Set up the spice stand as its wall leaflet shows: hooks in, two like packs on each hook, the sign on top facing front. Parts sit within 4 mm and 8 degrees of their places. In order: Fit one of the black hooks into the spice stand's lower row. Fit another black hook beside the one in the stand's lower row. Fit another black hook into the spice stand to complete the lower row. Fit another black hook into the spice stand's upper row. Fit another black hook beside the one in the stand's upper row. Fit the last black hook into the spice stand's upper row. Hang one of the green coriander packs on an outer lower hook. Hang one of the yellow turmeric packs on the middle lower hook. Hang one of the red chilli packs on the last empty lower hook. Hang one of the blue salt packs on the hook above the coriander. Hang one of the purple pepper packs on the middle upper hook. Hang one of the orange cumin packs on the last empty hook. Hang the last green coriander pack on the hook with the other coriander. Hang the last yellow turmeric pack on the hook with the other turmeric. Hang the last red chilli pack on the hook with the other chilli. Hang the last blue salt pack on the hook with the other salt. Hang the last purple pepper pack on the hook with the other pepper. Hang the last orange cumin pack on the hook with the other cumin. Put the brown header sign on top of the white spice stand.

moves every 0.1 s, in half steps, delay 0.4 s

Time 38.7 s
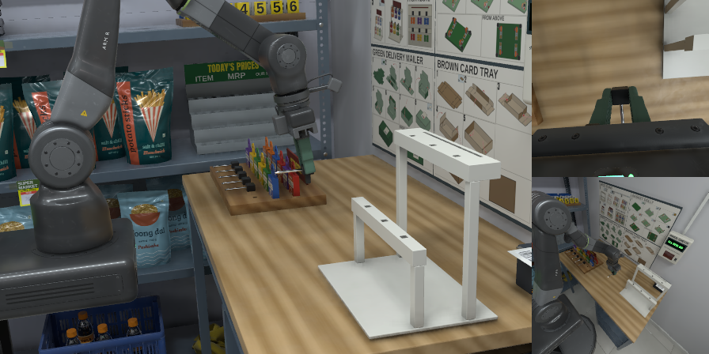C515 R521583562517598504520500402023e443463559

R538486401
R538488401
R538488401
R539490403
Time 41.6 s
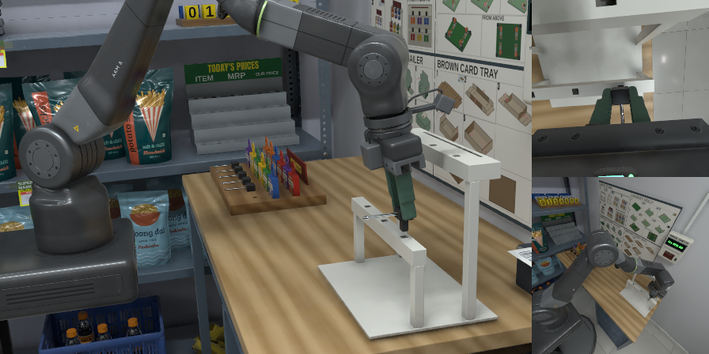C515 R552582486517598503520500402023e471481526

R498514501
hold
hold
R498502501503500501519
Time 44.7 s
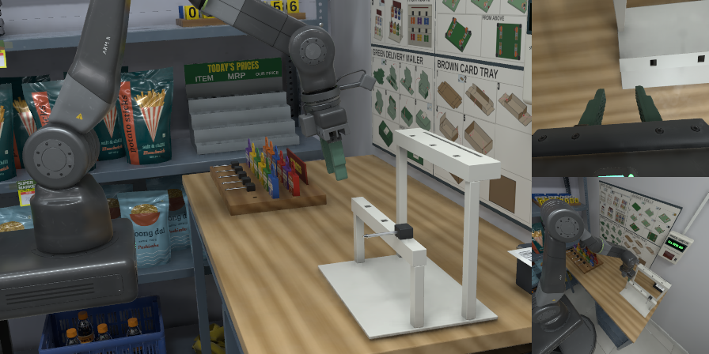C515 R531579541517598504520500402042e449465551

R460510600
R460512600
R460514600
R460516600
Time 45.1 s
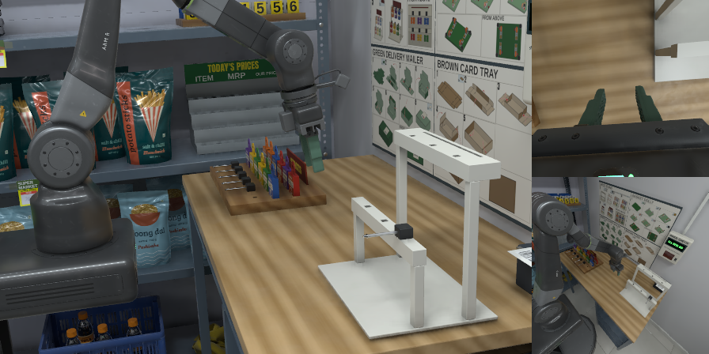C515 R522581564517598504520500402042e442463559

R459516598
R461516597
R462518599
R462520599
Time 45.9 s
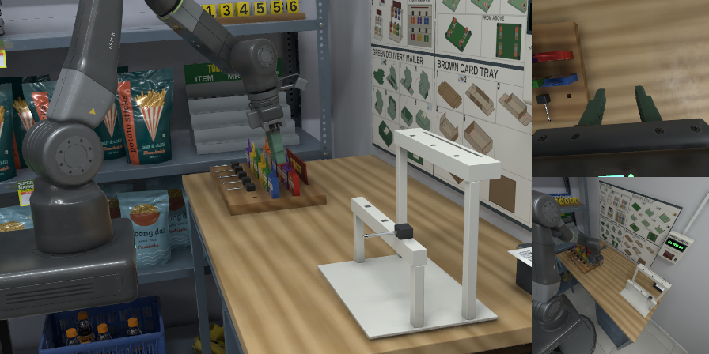C515 R505588608517598504520500402042e437464577

R463536592
R465544587
R470550578
R479550554
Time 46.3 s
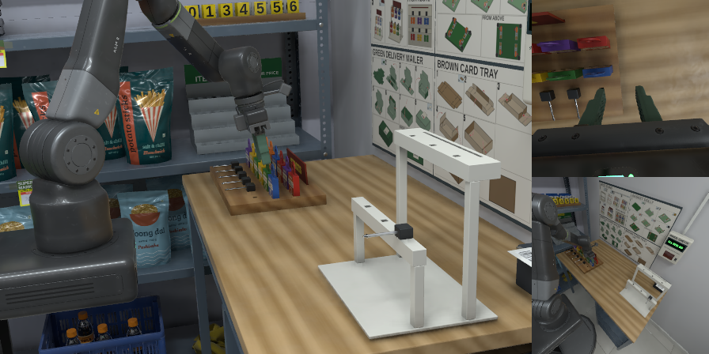C515 R497594629518598503520499402042e437468590

R487542528
R495522509
hold
R498498496
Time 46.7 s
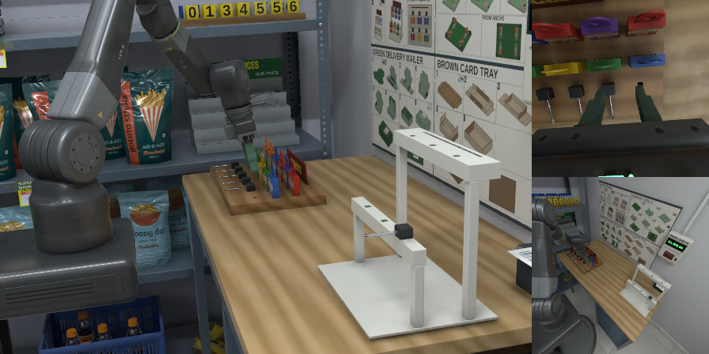C515 R490603649517598503520499402042e436476604

hold
hold
hold
R500498496
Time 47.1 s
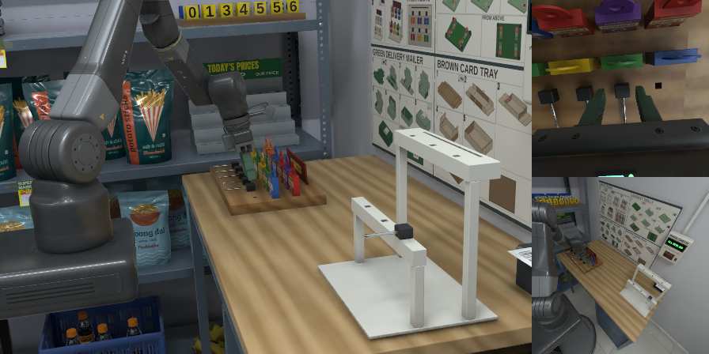C515 R488609653517598503520500402042e437480609

R501498493
hold
hold
hold
R497516499
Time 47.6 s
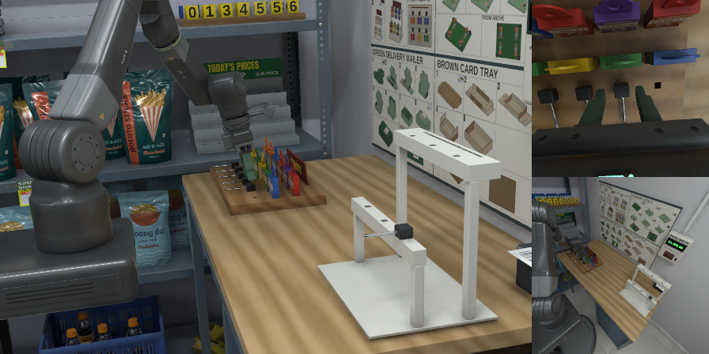C515 R488609653517598503520500402042e437480609

R497530497
R497534499
R499528498
R499516498
hold
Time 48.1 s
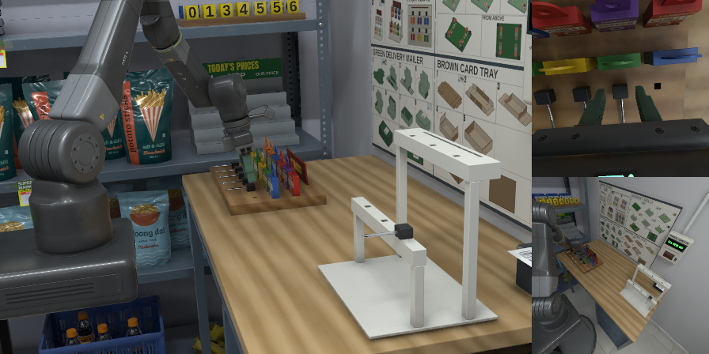C515 R488612652517598503520500402042e438480610

hold
R499498498500500500460
R499498498500500500460
R499498498500500500460
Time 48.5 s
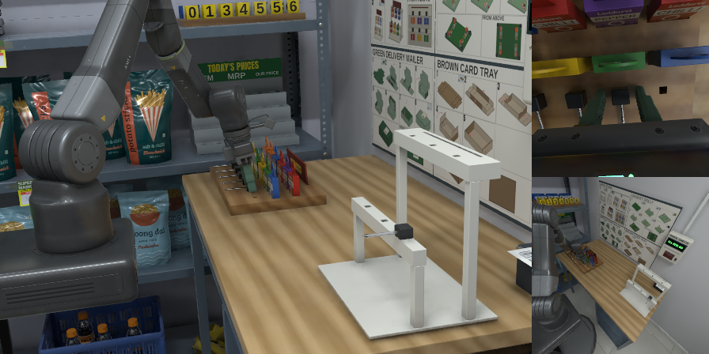C515 R488617652517598503520500402042e440484613

hold
R499498498500500500476
hold
hold
hold
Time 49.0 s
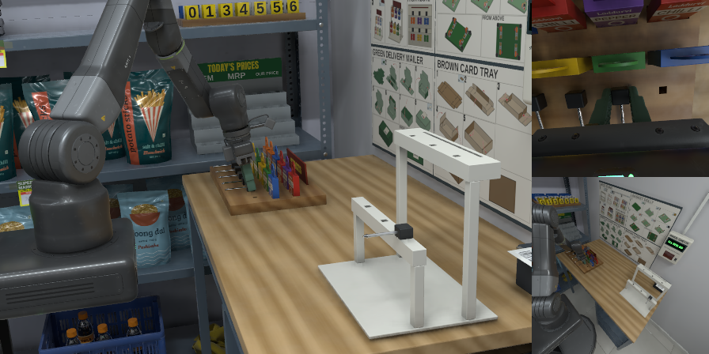C515 R488617652517598503520500402023e440484613

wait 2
R498478496
R498458496
R499454494
R503458488
R515456465
R523452436
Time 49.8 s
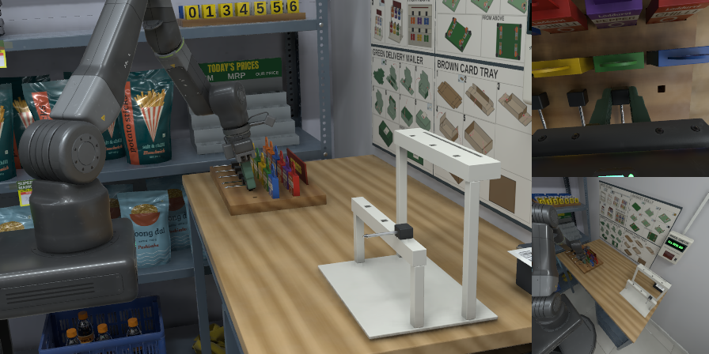C515 R488614652517598503520500402023e439483612

R531452415
R536456406
R538462401
R539466398
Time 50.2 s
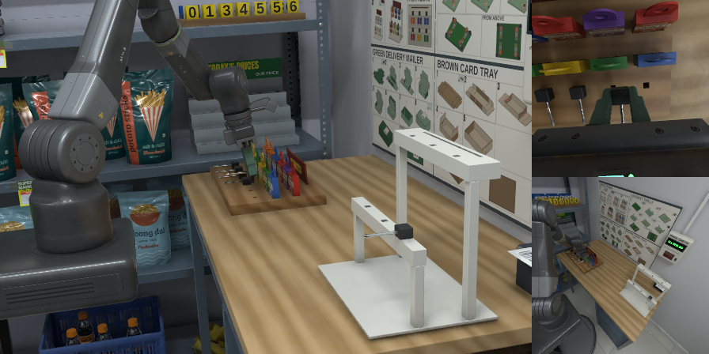C515 R490604647517598503520500402023e437477605

R539468398
R539470398
R539470398
R539472398
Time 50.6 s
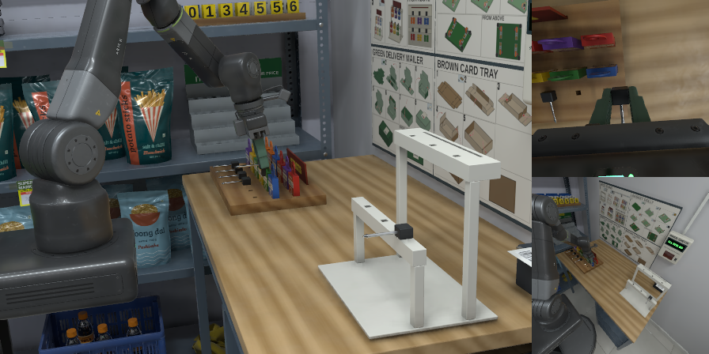C515 R498595626517598504520500402023e438469591

R541476397
R541476397
R541476397
R541478397
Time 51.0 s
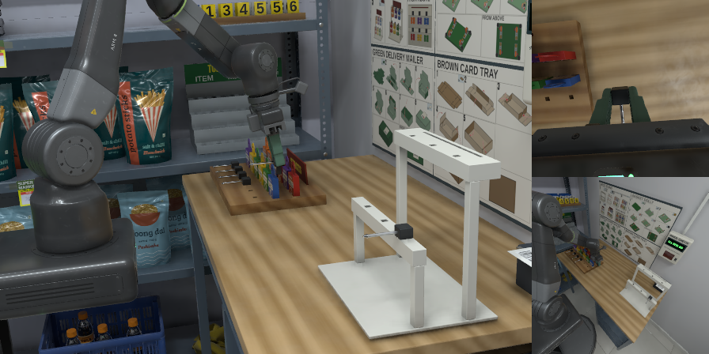C515 R507589604517598504520500402023e439465578

R540480396
R541480397
R541482397
R541484397
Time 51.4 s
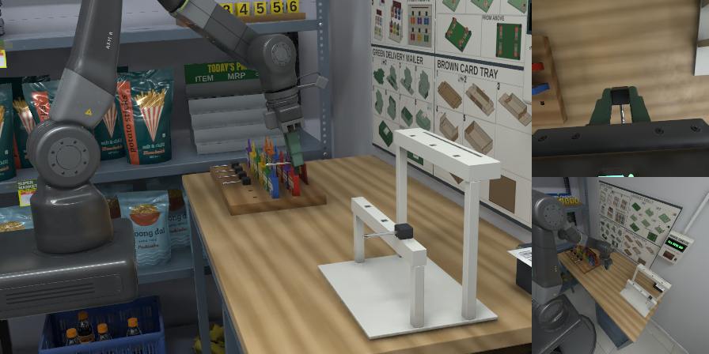C515 R517584582517598504520500402023e440463567

R541484397
R541484397
R540488396
R540490396
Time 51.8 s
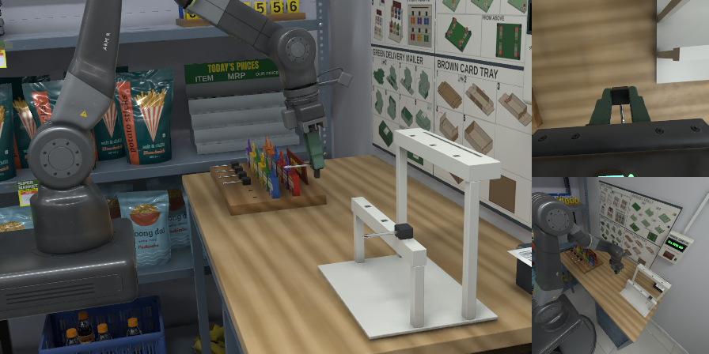C515 R526580559517598504520500402023e444463559

R541494397
R541496397
R539504398
R536512406
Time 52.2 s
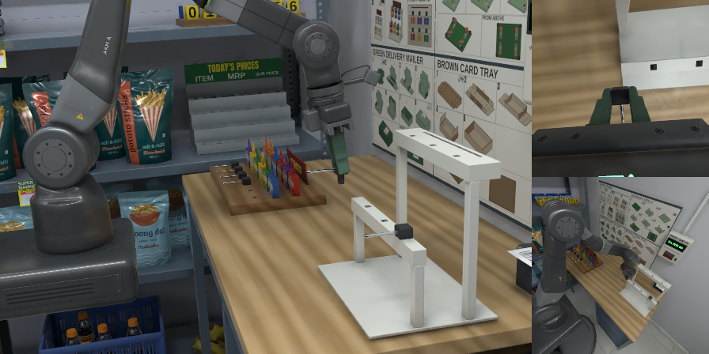C515 R535577536517598504520500402023e450465551

R525520431
R514524458
R504516480
R500504496
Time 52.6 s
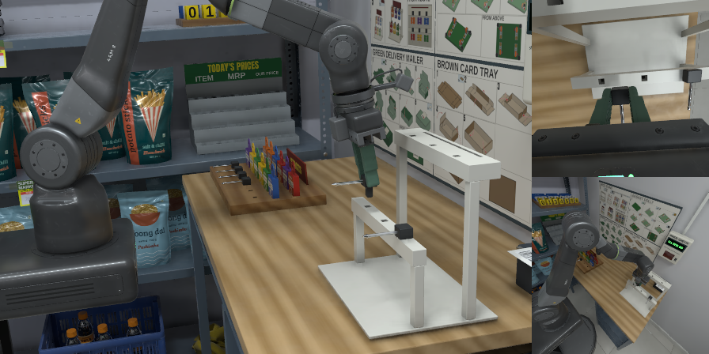C515 R544578514517599504520500402023e459470541

hold
hold
hold
hold
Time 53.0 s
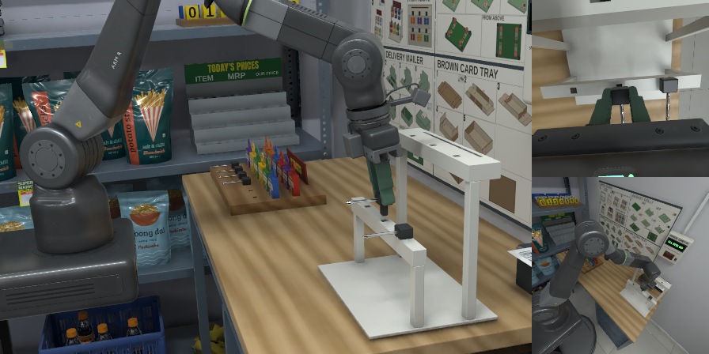C515 R548582505517598503520500402023e465475536

hold
R496498506
hold
hold
R498498501502500499500
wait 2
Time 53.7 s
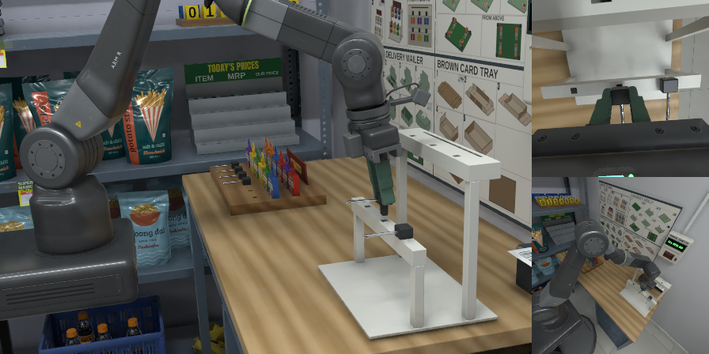C515 R547582506517598503520500402023e465475536

R499506503
R499516503
R499522503
R498522501
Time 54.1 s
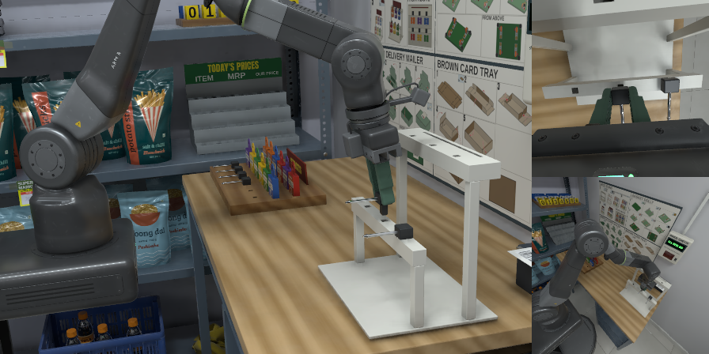C515 R548582506517598504520500402023e465475536

R496522502
R496522502
R498516501
hold
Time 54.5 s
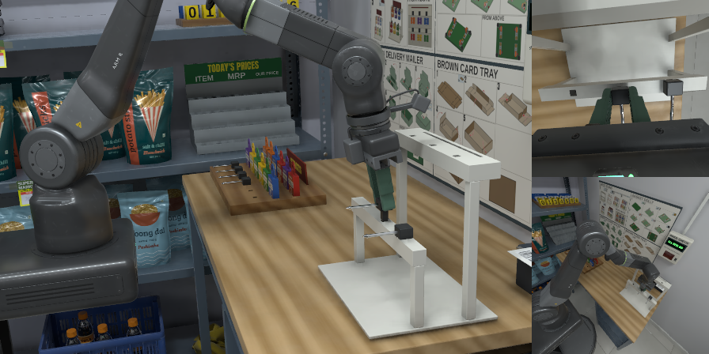C515 R548585506517598504520500402023e467476536

R498502501
hold
R498502501500500500519
hold
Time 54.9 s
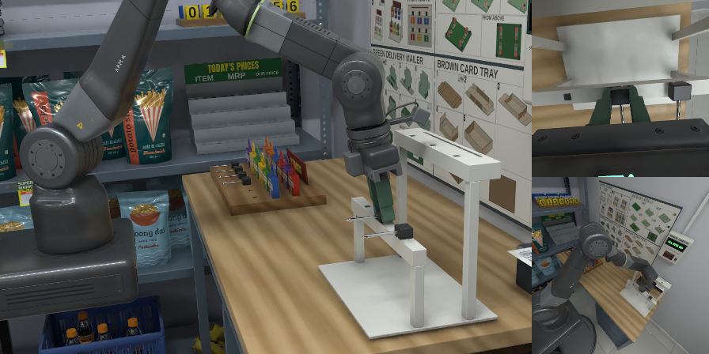C515 R548589506517598504520500402023e469478535

hold
hold
hold
hold
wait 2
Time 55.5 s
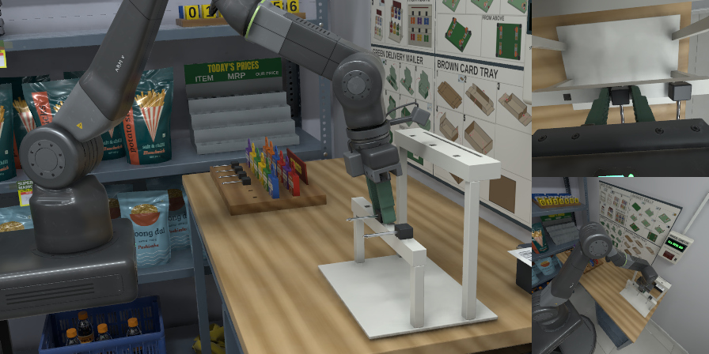C515 R548590506517598504520500402040e469478535

R498480501
R497462503
R492456512
R488458527
R477462555
R467468581
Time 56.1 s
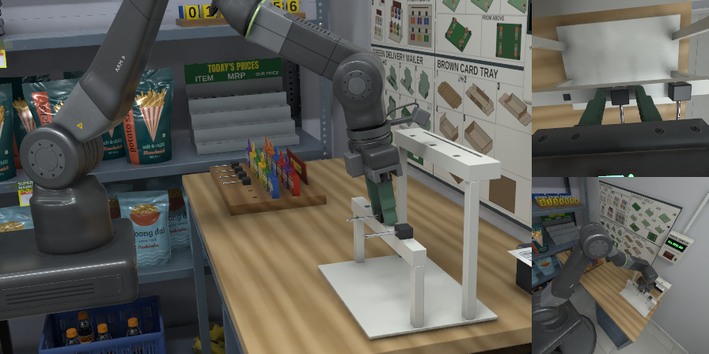C515 R548589506517598504520500402042e468477535

R461478597
R459488603
R458496605
R456500606
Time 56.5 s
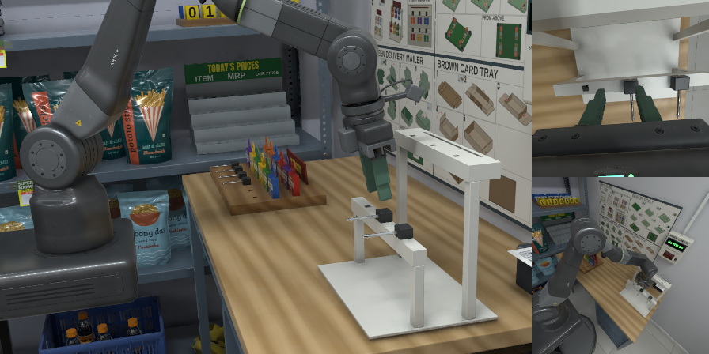C515 R545580512517598504520500402042e462472539

R456502604
R457504603
R457506603
R457508603
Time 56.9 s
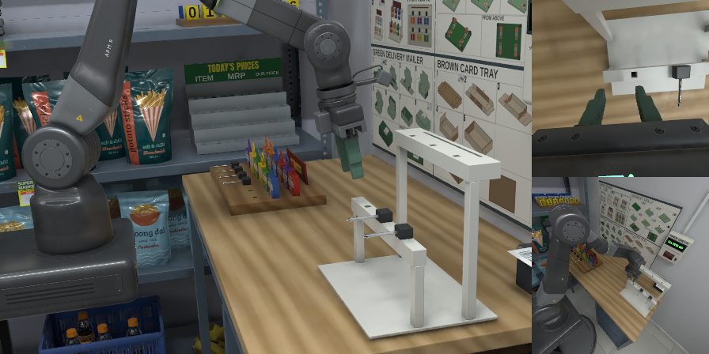C515 R537577534518598504520500402042e452466549

R457510603
R459512603
R459514603
R459516603
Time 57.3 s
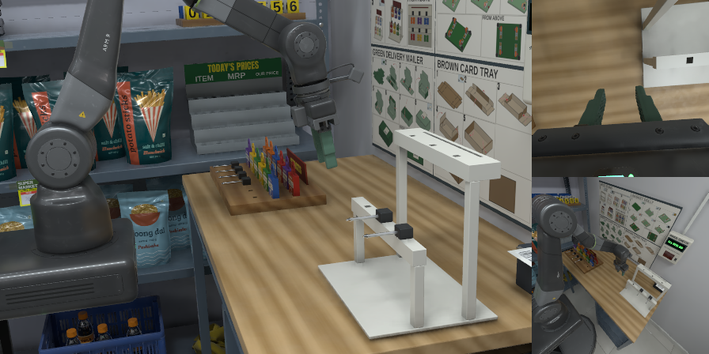C515 R528578557518598503520500402042e445463557

R459516603
R459516603
R459518603
R458520601
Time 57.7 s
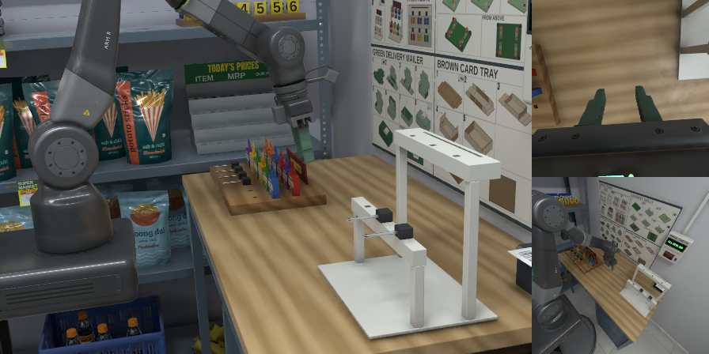C515 R519581580518598503520500402042e440463565

R458522601
R458522601
R460524600
R460524600
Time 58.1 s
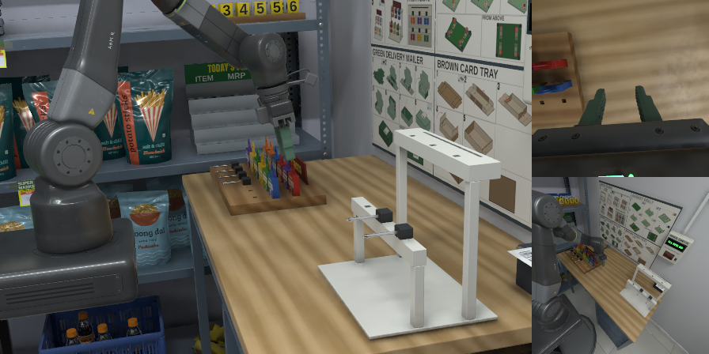C515 R510585603518598503520500402042e438464575

R460526600
R462528599
R461532597
R462536595
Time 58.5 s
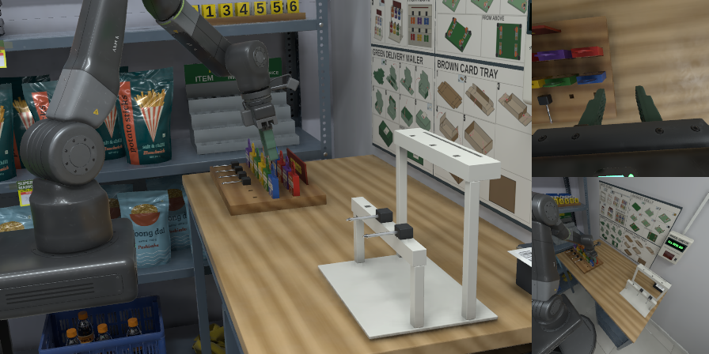C515 R501590625518598503520500402042e437467586

R463540592
R466544584
R476544562
R484538536
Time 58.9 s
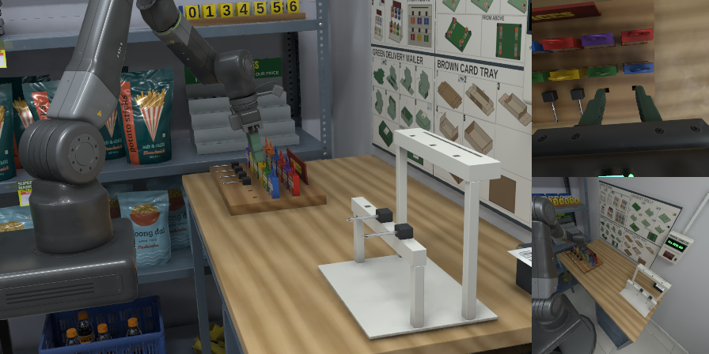C515 R493597648518598503520500402042e436473600

R493520514
hold
R499498498
hold
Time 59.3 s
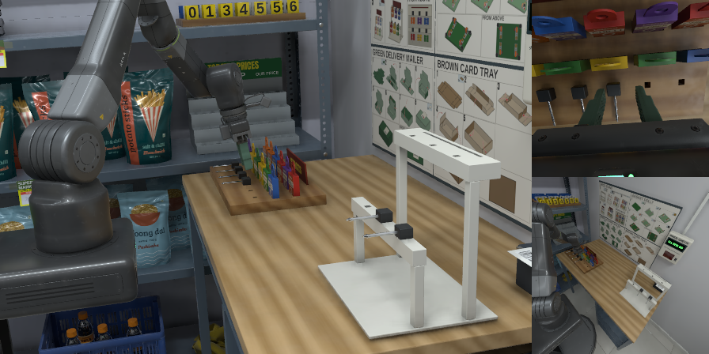C515 R486606666518598503520500402042e435482614

hold
hold
R500498496
R499498494
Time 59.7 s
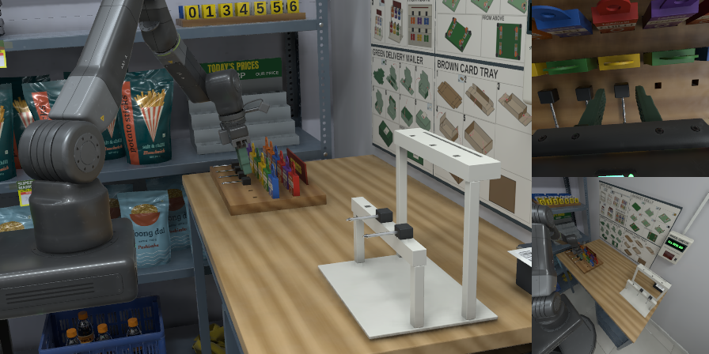C515 R485609668517598504520500402042e435484616

R500498496
hold
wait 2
R497514497
R497530497
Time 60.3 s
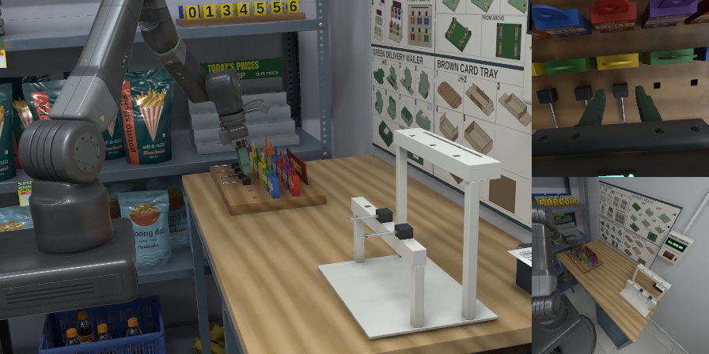C515 R485609667517598504520500402042e435484616

R497534497
R498528496
R499516498
hold
hold
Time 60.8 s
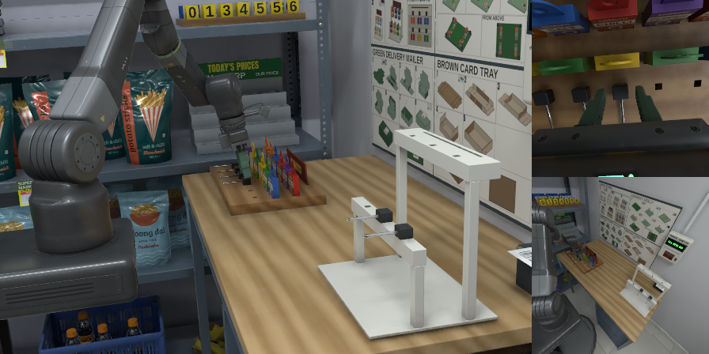C515 R485613667517598504520500402042e436486618

R498498496500500500460
R498498496498500501460
R499498498500500500460
hold
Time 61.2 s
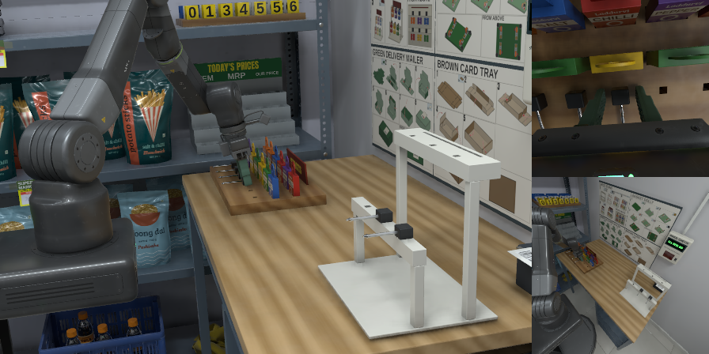C515 R485617667517598504520500402042e437488620

R499498498500500500476
hold
hold
hold
hold
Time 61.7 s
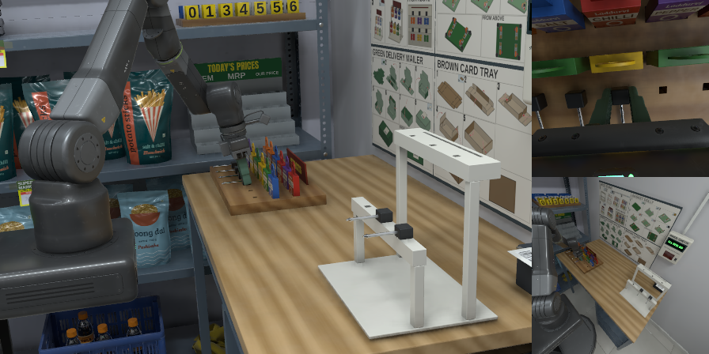C515 R485617667517598504520500402023e437488620

hold
R499478498
R498460496
R499452494
R501454488
R511448471
R521444446
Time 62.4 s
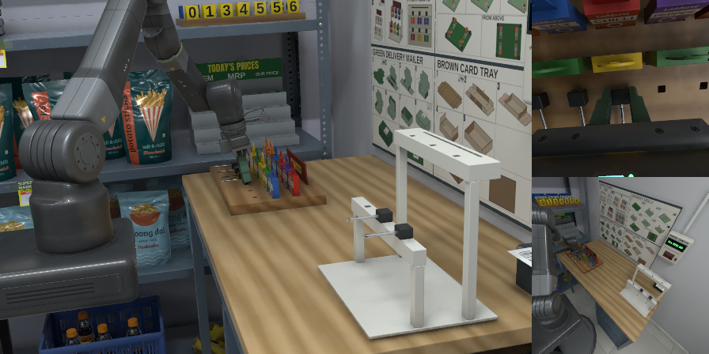C515 R485614667517598503520500402023e436487619

R531446424
R536452411
R537460404
R537466404
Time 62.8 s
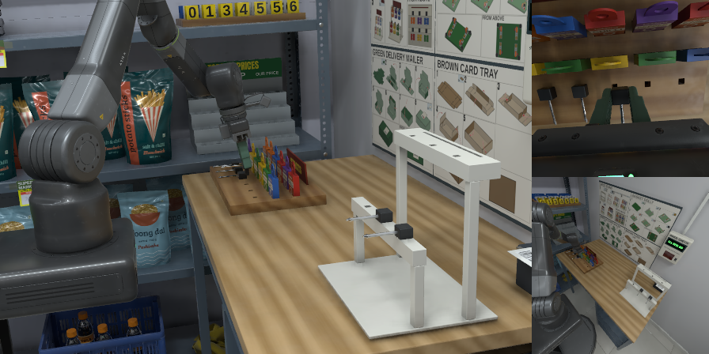C515 R487603663517598504520500402023e435481613

R539470403
R540472400
R539474398
R540476400
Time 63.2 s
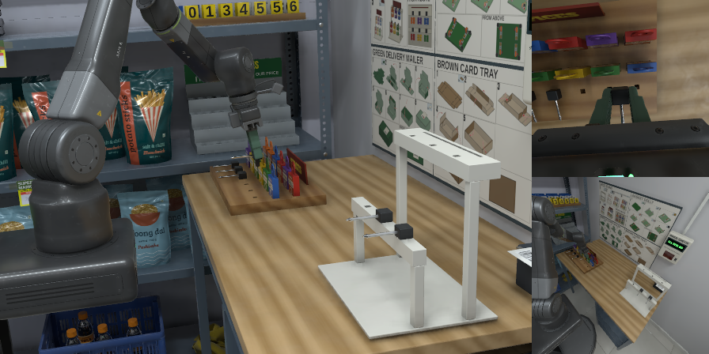C515 R495594644517598504520500402023e436472598

R540478400
R540480400
R539482398
R540482400
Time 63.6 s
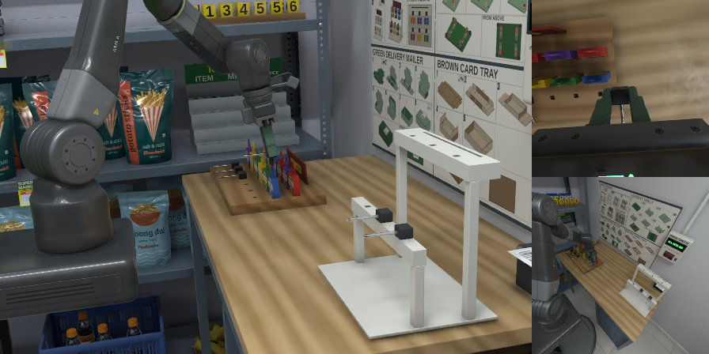C515 R504588622517598504520500402023e437467585

R540482400
R542484399
R542486399
R540488400
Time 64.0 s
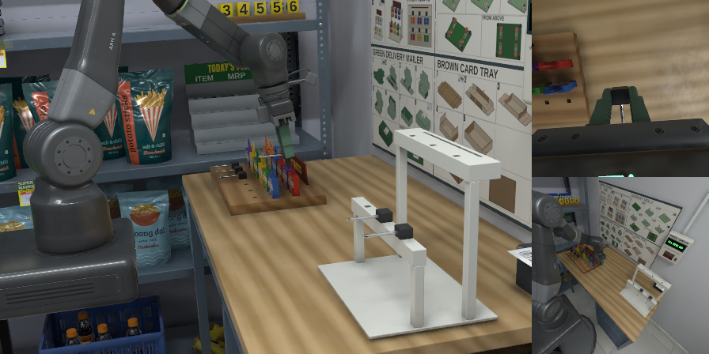C515 R513584600517598504520500402023e439464574

R539490398
R539490398
R540490400
R540492400
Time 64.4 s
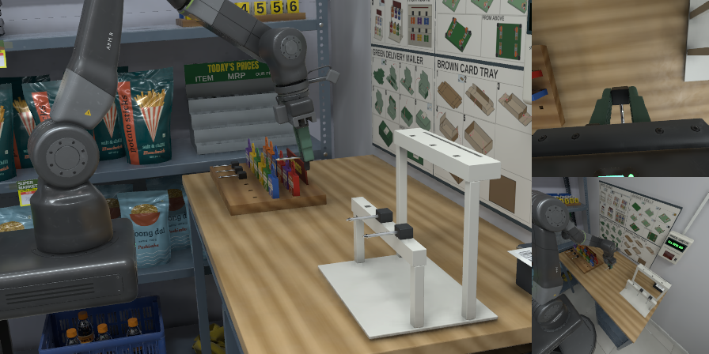C515 R522581578517598504520501402023e442463566

R540496400
R540498400
R540500400
R536504406
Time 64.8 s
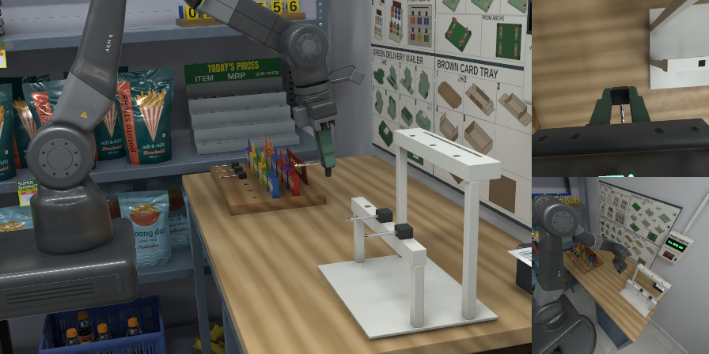C515 R531579556517598504520500402023e447464558

R528512428
R516516453
R506510480
R500500496
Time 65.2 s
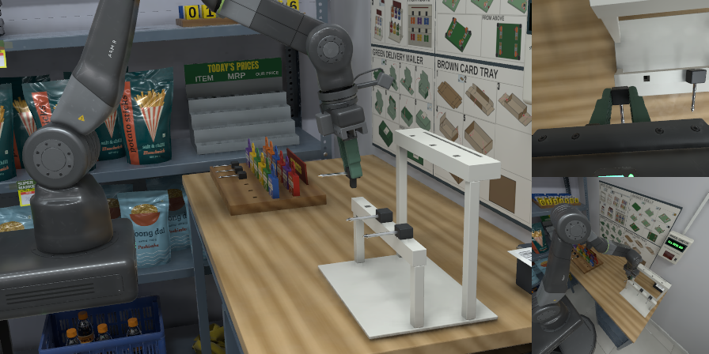C515 R540579534517598504520500402023e455468550

hold
R498498501
hold
hold
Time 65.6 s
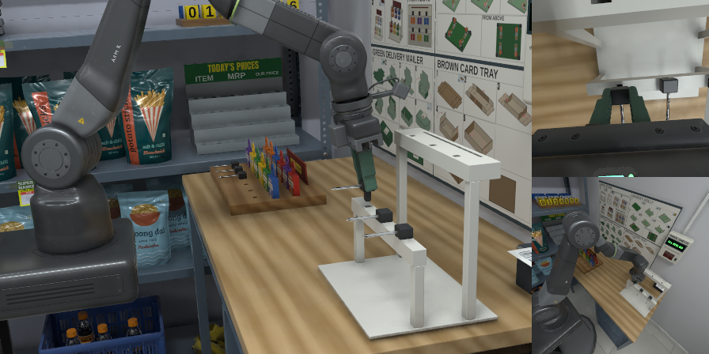C515 R544582525517598504520500402023e461471545

hold
hold
R497498503
R495498504
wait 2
R498498501
hold
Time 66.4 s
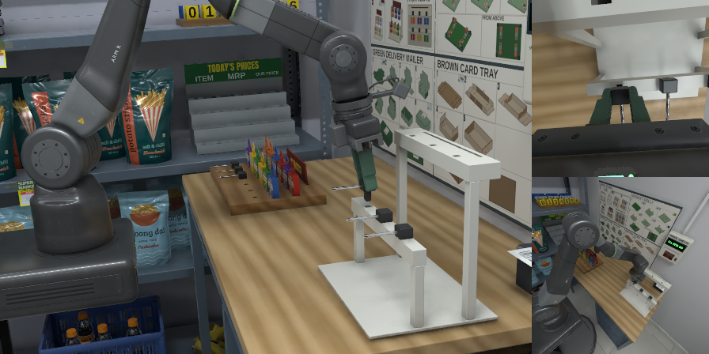C515 R544582525517598503520500402023e461471545

R498504501
R498512501
R500518500
R498522501
R496524502
R498526501
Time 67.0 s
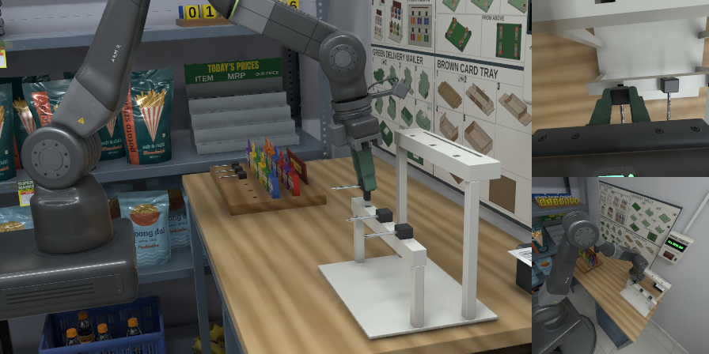C515 R544582526517598503520500402023e461471545

R498520501
hold
hold
R498500501500500500519
